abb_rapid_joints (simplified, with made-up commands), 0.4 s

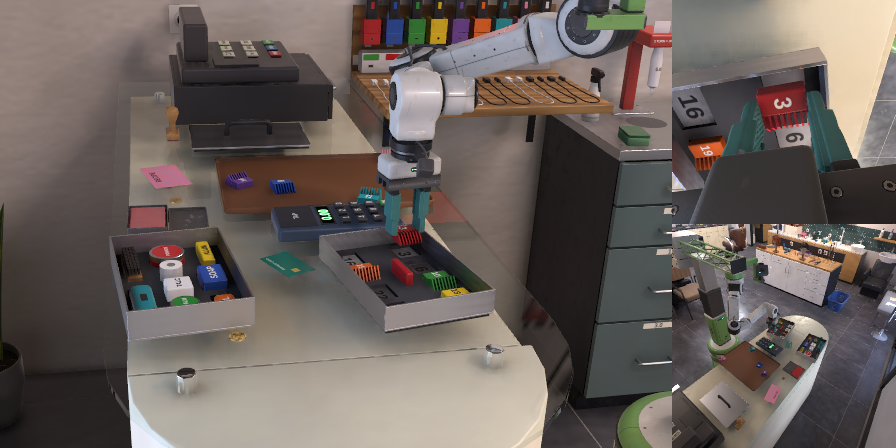R joints 52 67 -101 141 67 -101 169, 672 79 1062, 0 0 -100, -98 -19 0, 39. Torso joints 587. Base. Camera 1082 1466 1660, -19 -90 -38, -98 19 3
MoveAbsJ [52.2,67.5,-101.3,141.4,66.9,-100.8,168.6], v10, fine, tool0;
g_MoveTo 39.2;
Set_torso [586.6];
Set_base [0.0,0.0,0.0];

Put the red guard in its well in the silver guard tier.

MoveAbsJ [53.0,65.7,-104.9,140.1,63.1,-99.5,167.7], v60, fine, tool0;
g_MoveTo 35.3;
Set_base [0.0,-0.1,0.0];
